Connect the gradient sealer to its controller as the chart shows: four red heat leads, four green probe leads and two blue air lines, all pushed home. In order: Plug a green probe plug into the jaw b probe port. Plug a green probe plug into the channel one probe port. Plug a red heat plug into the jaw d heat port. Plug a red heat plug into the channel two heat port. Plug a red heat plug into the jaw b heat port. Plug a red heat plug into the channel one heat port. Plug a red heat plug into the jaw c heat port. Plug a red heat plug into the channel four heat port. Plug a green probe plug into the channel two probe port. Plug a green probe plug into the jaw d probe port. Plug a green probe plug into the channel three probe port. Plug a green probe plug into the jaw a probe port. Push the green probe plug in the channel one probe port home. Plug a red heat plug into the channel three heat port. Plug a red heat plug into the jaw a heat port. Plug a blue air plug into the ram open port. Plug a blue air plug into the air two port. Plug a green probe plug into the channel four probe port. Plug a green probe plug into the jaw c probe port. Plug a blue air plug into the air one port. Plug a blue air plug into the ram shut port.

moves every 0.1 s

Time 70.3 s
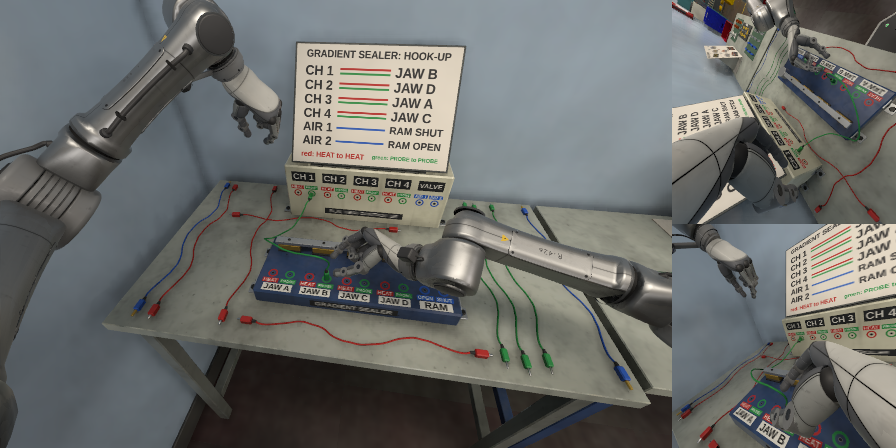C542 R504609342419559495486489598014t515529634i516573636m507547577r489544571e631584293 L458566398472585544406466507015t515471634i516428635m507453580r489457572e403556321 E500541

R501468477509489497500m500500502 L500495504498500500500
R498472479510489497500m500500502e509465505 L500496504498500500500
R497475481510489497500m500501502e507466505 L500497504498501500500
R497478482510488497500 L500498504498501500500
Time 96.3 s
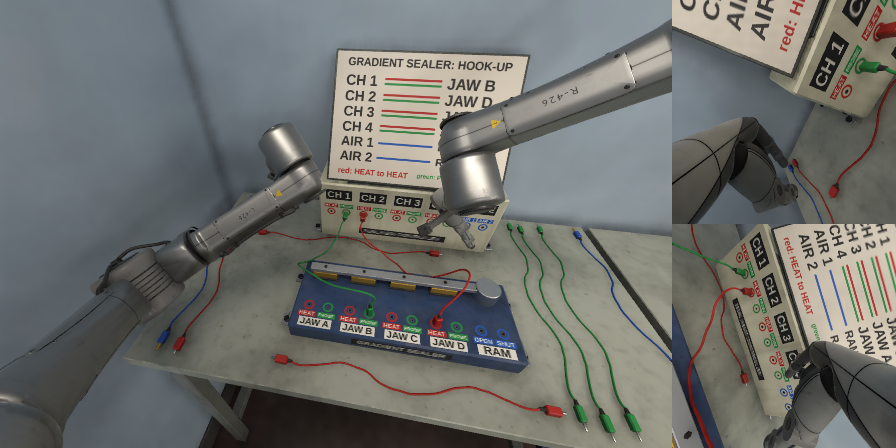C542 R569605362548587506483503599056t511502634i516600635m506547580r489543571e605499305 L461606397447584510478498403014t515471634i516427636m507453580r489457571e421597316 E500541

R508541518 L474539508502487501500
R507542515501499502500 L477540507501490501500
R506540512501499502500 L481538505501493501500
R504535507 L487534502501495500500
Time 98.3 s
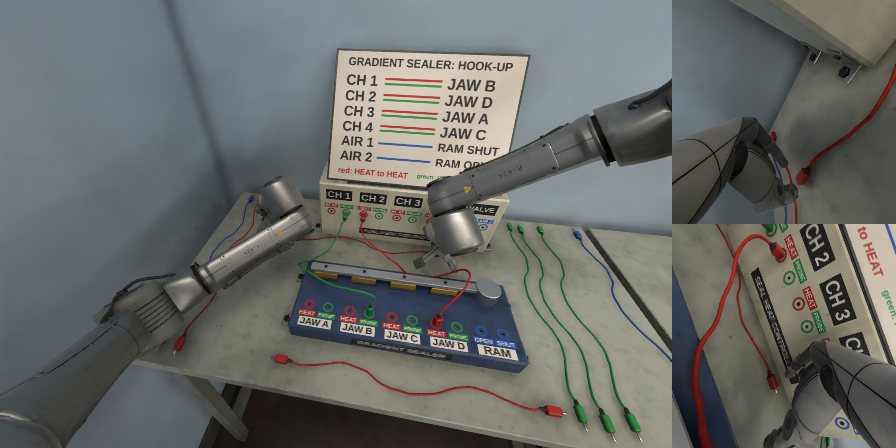C542 R572635371544589508482500598056t511502634i516600635m506547580r489543571e604522317 L449635401445584502496500400014t515471634i516427636m507453580r489457571e420608308 E500541

R499514499 L499515498
R499510499 L499512498
R500506499 L500507499
L500503499
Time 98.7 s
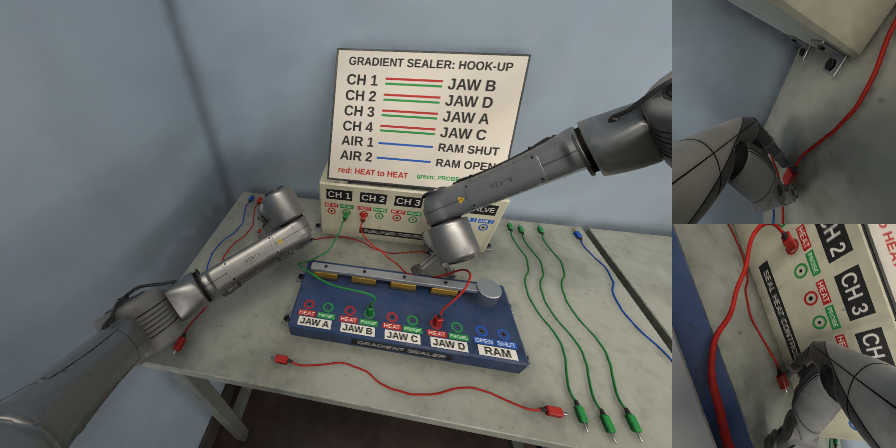C542 R572641371544589508482500598056t511502634i516600635m506547580r489543571e602525318 L449641400445583502495500400014t515471634i516427636m507453580r489457571e420610306 E500541

hold
hold
R499500499 L500499499
hold
R499499500t500502500i500496500 Li500501499
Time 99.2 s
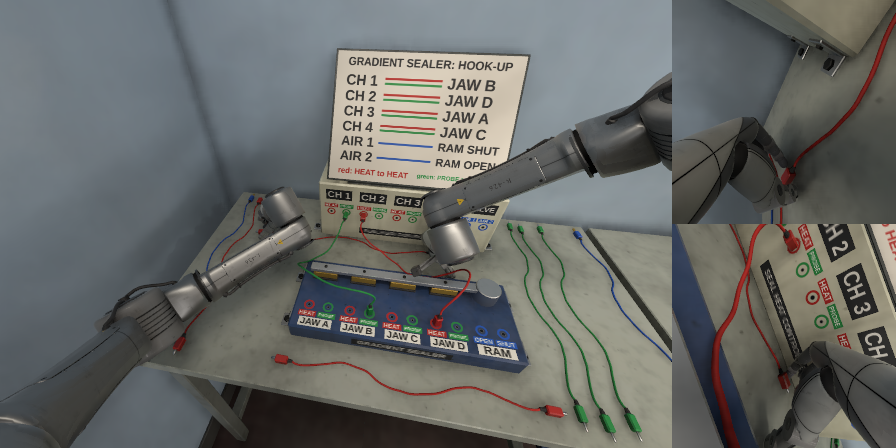C542 R572641371544589508482500598056t511502634i516600635m506547580r489543571e602526319 L449642400445583502495500400014t515471634i516427636m507453580r489457571e420611306 E500541

R498499501500502500500t501505500i500492500
R497499502500504500500t501509500i500490500
R496499501500505500500t502510500i500489500
R497499500501505500500t502510500i500489500 Li500499501
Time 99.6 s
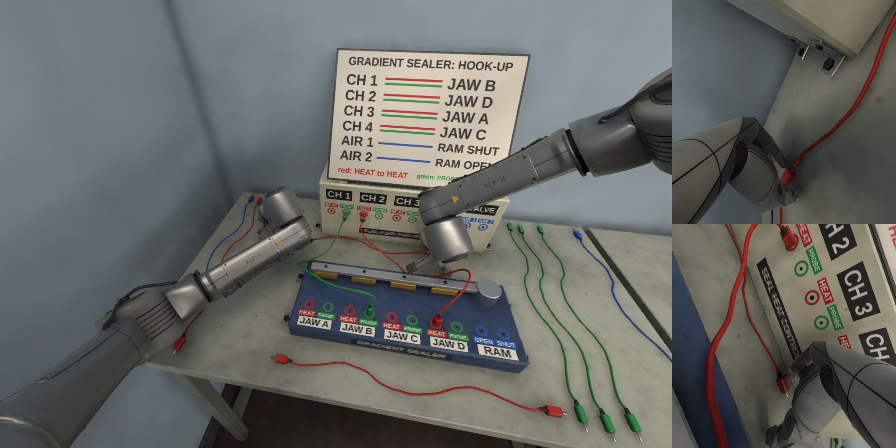C542 R571641371545589506487500599042t512510634i516590635m506547580r489543571e600526320 L449642400445584502495500400014t515471634i516428635m507453580r489457571e420611306 E500541

R497499500501504500500t502510500i500489500
R497499500500504500500t502509500i500489500
R498499500500505499500t501508500i500489500
R498499501500505499500t501507500i500495500
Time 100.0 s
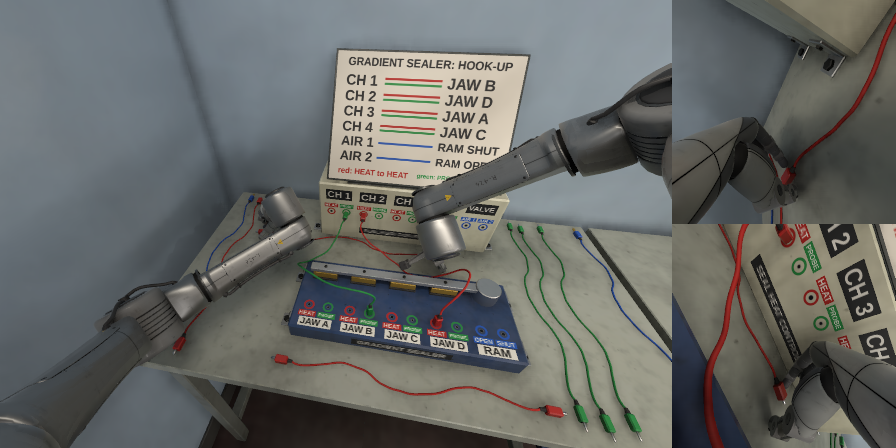C542 R570641372545589503493499600024t514521634i516576635m506547580r489543571e598527321 L449642400445583503495500400014t515471634i516427636m507453580r489457571e420611306 E500541

R498499501500504500500t501508500i500496500
R498499500500504500500t500509498i501488497m500500499r500500499
R498498500500505500500t500499500i500499500m500500501r500500501
R497498500500505500500t500499500i500501500 Li500501499
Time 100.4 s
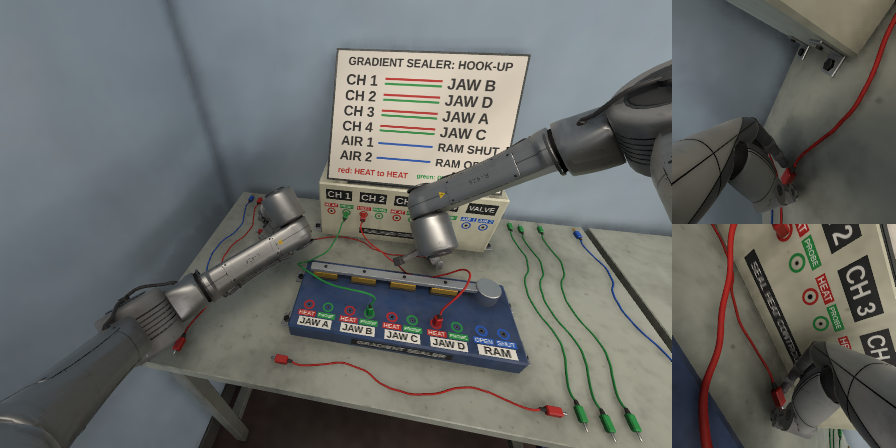C542 R570641372545589500500500600011t515530633i517567634m507547579r489543571e596528322 L449642400445583503495500400014t515471634i516427636m507453580r489457571e420611306 E500541

R498499501500504500500t500506499i500496499m500501500r500500499
R498499501500504500500t502523494i503479493m500500497r500500497
R499499501500504500500t500500501i499502501m500501500r500500499
R499499500500504500500m500500501r500500501 Li500499501
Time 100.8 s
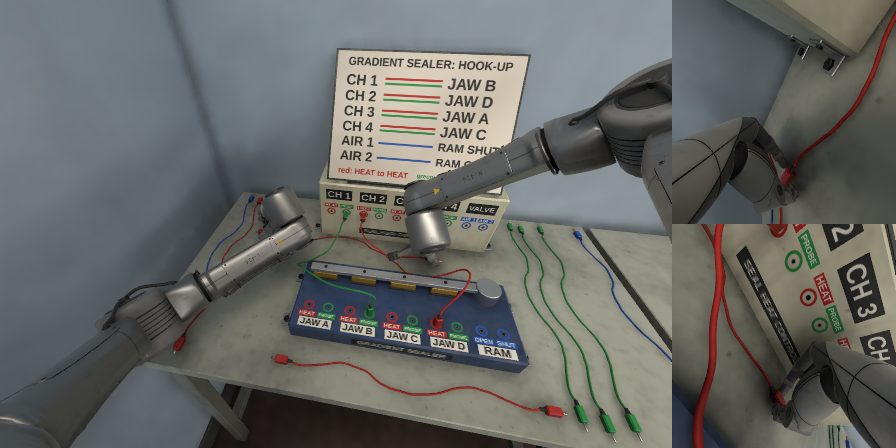C542 R569641373545589497507500600003t516536633i518563633m507547578r489543569e595529323 L449642400445584502495500400014t515471634i517429635m507453580r489457571e420611306 E500541

R499499500500505500500t498492502i498511503r500500502
R499499499500505500500i499505501
R498499498500504500500t500499500i500501500
R498499498500504500500
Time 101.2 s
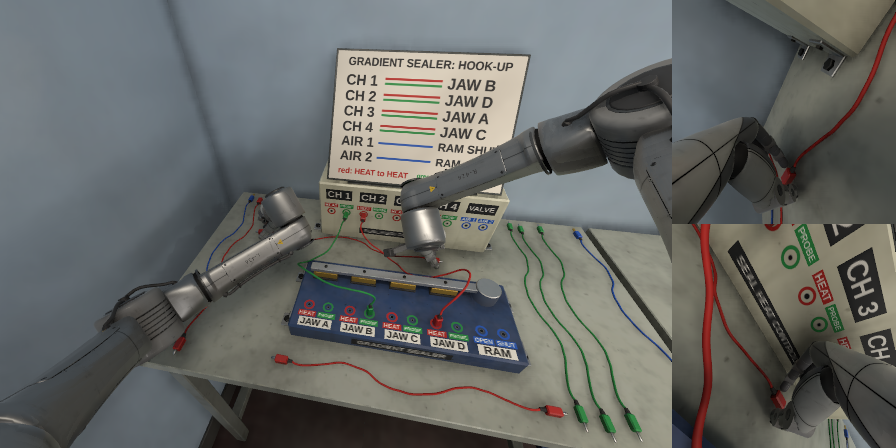C542 R568641373545589494514500599016t515528635i516573636m507547580r489543571e593530324 L449642400445584503495500400014t515471634i517428636m507453580r489457571e420611306 E500541

R499499498500505500500
R499500497500504500500
hold
Li499500499
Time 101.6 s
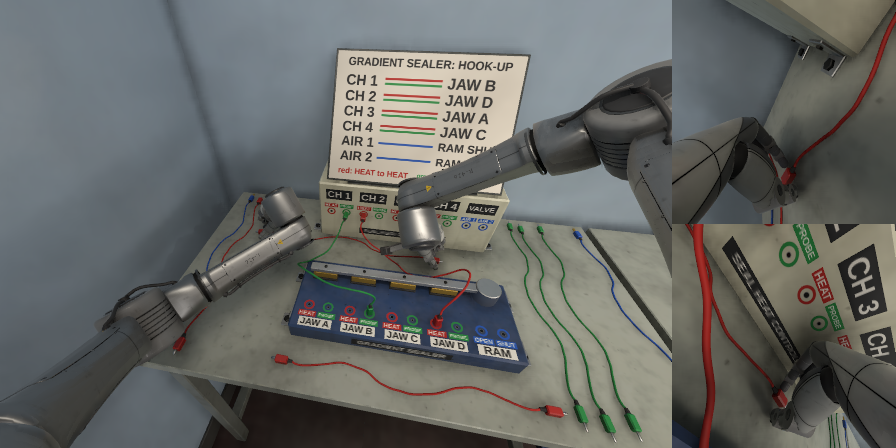C542 R568641372544589491519500598015t515529634i516572636m507547580r489543571e592530324 L449642400445584503495500400014t515471634i516428635m507453580r489457571e420611306 E500541

hold
hold
Li500499500
hold
R500498499
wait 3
R500500500t501504500i500496500 Lt501496500i500501501
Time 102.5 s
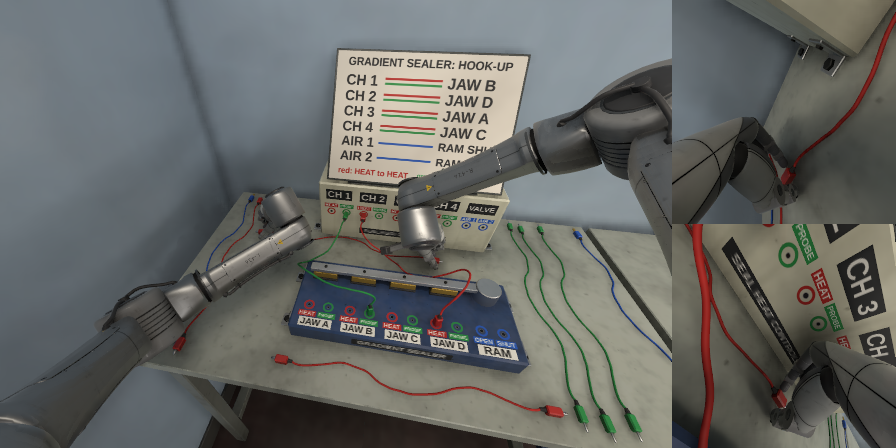C542 R568641372544589491519500598015t515529634i516572636m507547580r489543571e592530324 L449642400445584502495500400014t515471634i516428635m507453580r489457571e420611306 E500541

R500500501t501506500i500494500 Lt501495500i500503501
Ri500494500 Lt501495500i500504500
Rt501505500i501493500 Lt501496500i501507500
R500499499t501504500i501494500 Lt501496500i501507500
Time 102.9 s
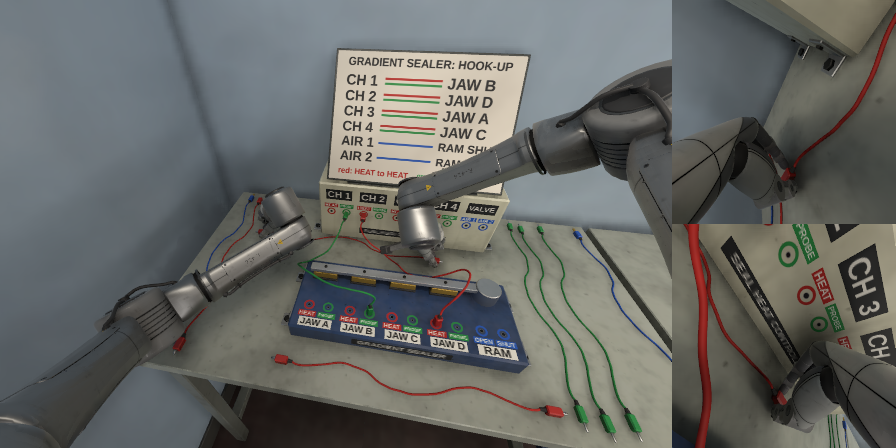C542 R568641373544589491519500598006t516535634i517566636m507547580r489543571e592530324 L449642400445584503495500400007t516465634i516431636m507453580r489457571e420611306 E500541

Rt501504500i501493500 Lt501496500
Rt500501500i500496499 Lt501496500i501507499
R500499499t502515495i503484494m500500498r500500498 L500498499t500499500i500504499
R499493499t503530487i505471485m500500496r500500497 L501493498t501486495i503517494m500500498r500500498
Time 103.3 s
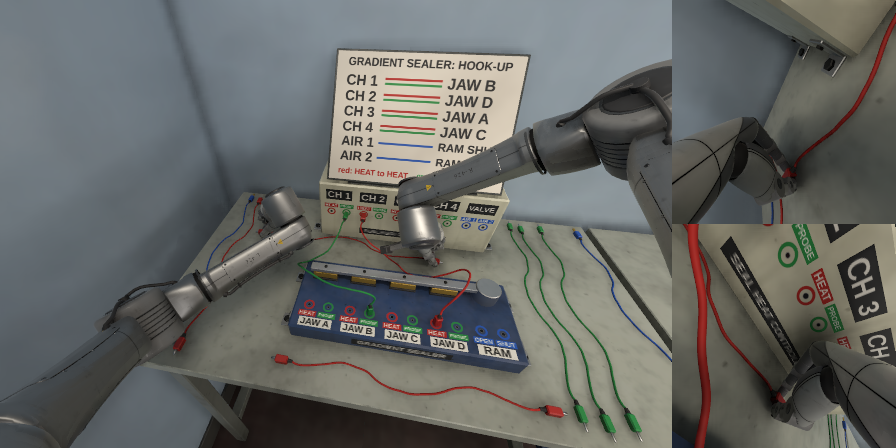C542 R568641373544589491519500598002t516536635i517562636m507547580r489543571e592530324 L449641400445583502495500400002t516463635i517436636m507453580r489457571e420610306 E500541

R497485499t504531486i506471485r500500497 L503486498t503472488i505528487m500500496r500500497e499493505
R493474497501502500500t502522492i503479491m500500497r500500497 L505477497500501499500t502476490i504524490r500500497
R490464495501503501500t502517494i502483493m500500497r500500497 L507471497500502498500t501484494i502517493m500500497r500500497
R487457493501505502500t502519493i501481492m500500497r500500497 L510466496500503497500t501485495i500518493m500500497r500500497
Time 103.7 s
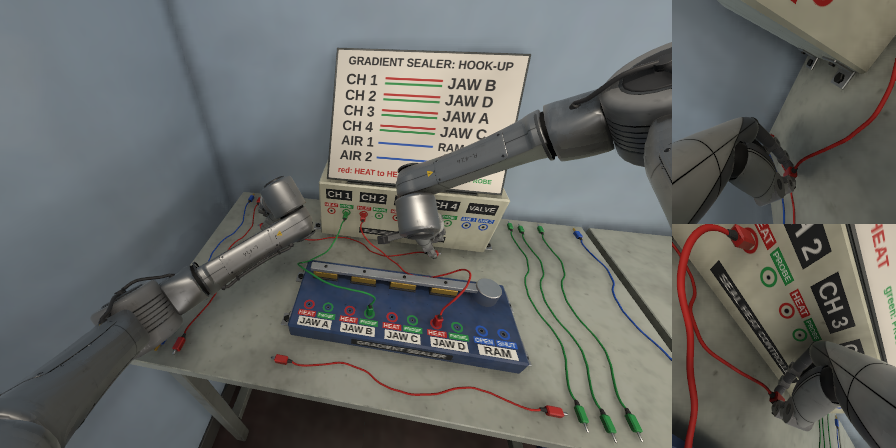C542 R565631372543590491521499598000t516538634i523561636m507547575r489543567e593523322 L451633400446584504494500400000t517461634i523437636m507453576r489456568e419607308 E500541

R485452491501507503500t503523491i498477489m500500497r500501497 L513464495499503496500t501485495m500500497r500500497
R483450489502509504500t503527489i502474487m500500497r500501497 L515465495499504495500t502482493i502519492m500500497r500500497
R483450487502511504500t504530487i504470485m500500497r500501497 L516467495499505494500t502483494i502517493m500500497r500499497
R482451486502514505500t505534484i505467482m500500497r500501497 L515468494499506493500t502483494m500500497r500499497
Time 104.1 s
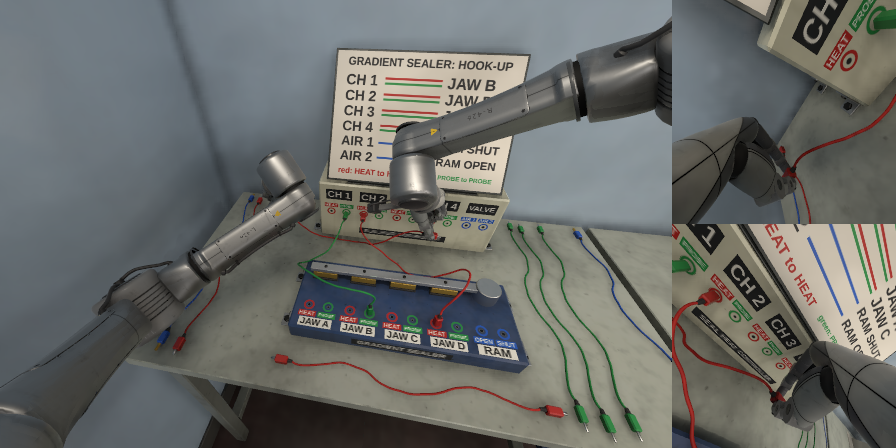C542 R558610368537592489533498594001t516538634i519561635m507547571r489545563e593511317 L458618398453588506487500401000t517462634i517437635m507453572r489456564e420604311 E500541

R482453486503515506500t505537482i506465480m500500497e494476491 L515470494499507492500t502483494m500500497r500499497
R483457486503516506500t506537481m500501498r500501498 L514473494498508491500t502483494m500500497r500499498
R484461486503517507500t506537481m500501498r500501499 L514477494498509490500
R486468488503517507500t506537482 L512481494499508490500t502481493i503519493m500499498r500498499e497494503
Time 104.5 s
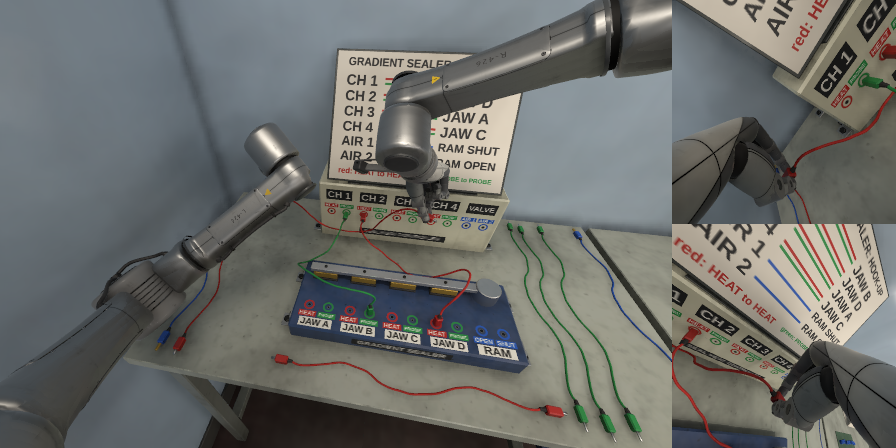C542 R551592362525596487555497584000t517538634i518561635m507548568r489546560e592501313 L465607396466594509475500403001t517462634i517437635m507453569r489455561e421601313 E500541

R489473490503517507500t505536482r500501500 L511484495499508491500t502483494i503517494e496495502
R491478491503517507500t505536482 L509487495498508491500t502481493i503519493e498499500
R493482491503517507500t505536482 L508489495498509490500t502483494i503518493
R495487492503517507500t505536482 L507491496499509490500t502483494i503517493
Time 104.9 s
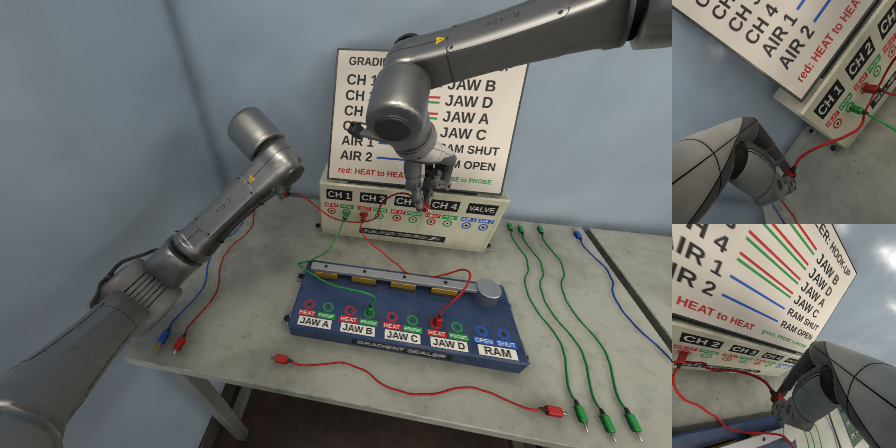C542 R546582358511599488574500567001t517538634i518561635m507549568r489547560e592497311 L470602394481598510463502407001t517462634i517437636m507452568r489453560e419600313 E500541

R495490494504517507500t505536482 L505492496499508490500t502481493i503519492
R496493494504516507500t505534484i506467483 L505494496499508491500t502483494i503517493
R497495493505516506500t504526489i505475488m500501499r500500499 L504496496499509492500t502483494
R494498489509513504500t503518494i503482493r500501499 L505498495502511495500t502483494i503517494
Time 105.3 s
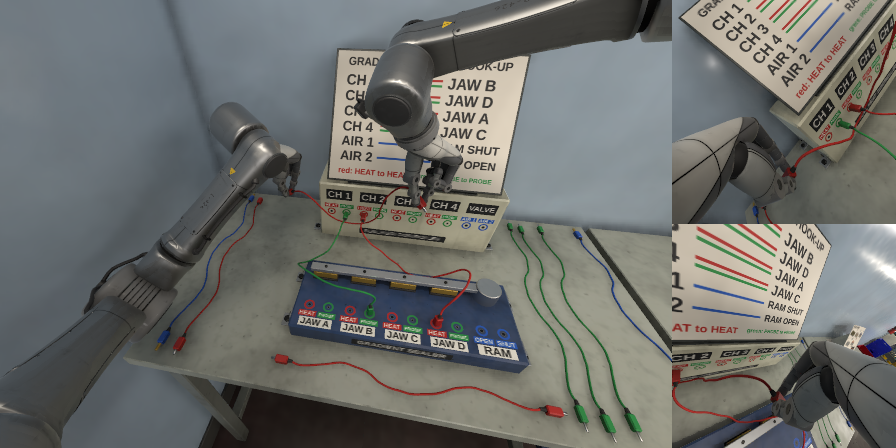C542 R544579356498600494588505547001t517538634i517561636m507549567r489547560e593497310 L473599393495599510452507413001t517462634i517437635m507452568r489453560e417602312 E500541

R490501483513511502500t503517494i503483493r500500499 L506499494505514499500t502481493i503519493
R487502480515510500500 L506499493507515501500t503477491i504522490
R486504479515510500500t503519493i503481492m500499501r500500501e478492503 L506499492507515502500t502481493i503519492
R485506479515510500500t503517494i503483493r500500501 L506500493507515502500t502483494i503518493
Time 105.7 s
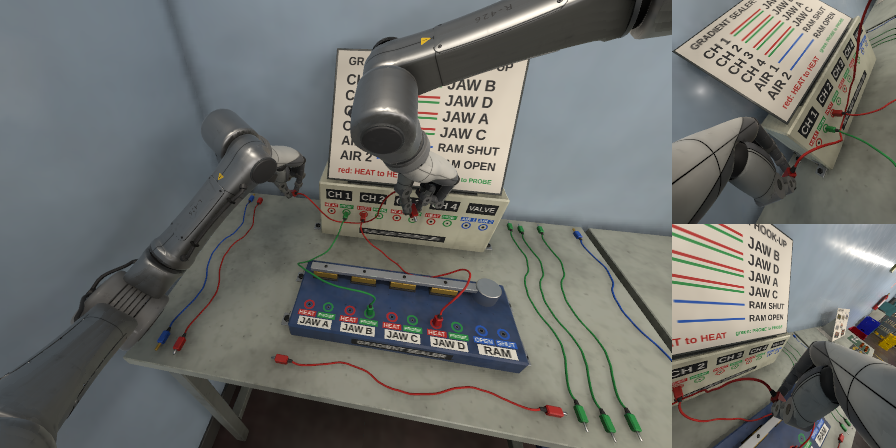C542 R538580350497599516595498532002t516537634i517562636m507549567r489547559e588493310 L476599391497598520434513426001t517462634i517437635m507452568r489453560e413603309 E500541

R485508478515510500500t503519493i503481492 L508501493507515501500t502483494i503517494
R485509478515510500500 L508502493507515501500t502481493i503519493
R485511478515510500500t503517494i503483494 L508502492507515501500t503478491i504523490
R484514477515510500500 L508503491507515501500t503479492i504521491
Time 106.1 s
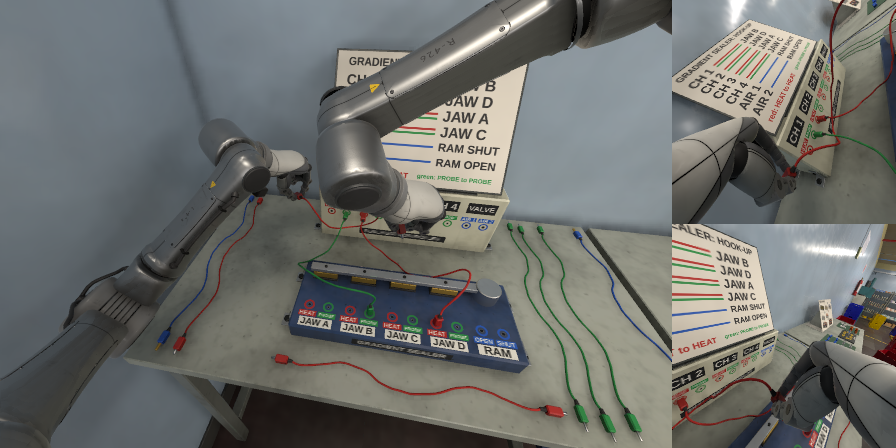C542 R532584341501592539598492517002t516537634i517562635m507549568r489547560e573492313 L479600389501595531419519445001t517461634i519437636m507452568r489453560e410605307 E500541

R484516476515510500500 L509504492507515501500t503478491i503523490
R483519475515510500500 L509504492507515502500t503475489i499527487
R483521475515510500500i503482493e440514505 L509505492506515502500t503478491i503523490m500499500
R483522476515510501500e434514498 L510507491506515501500t504474489i505526488
